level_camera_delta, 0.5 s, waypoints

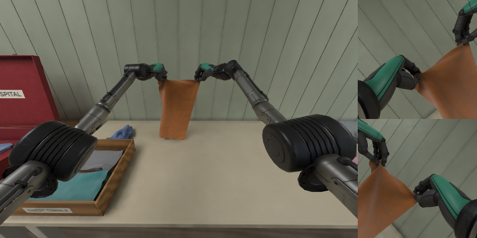R 104 105 676, -33 70 63, -33 -71 62, 0, tips 16 48 121, 22 57 126, 3 55 124, -13 51 122, -28 53 109. L -82 104 678, 23 71 67, -22 71 -67, 0, tips 12 -45 121, 21 -59 127, 4 -58 126, -12 -49 121, -27 -51 110. Base. Head 0 18. Camera 501, 0 45 89, 100 0 0

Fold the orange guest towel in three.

R500546459496499498500t504527484i497478490m501492496l501500500 L499546458496500502500t508471483i499527488m501513494r500500500l500500500 B500500500 E500501
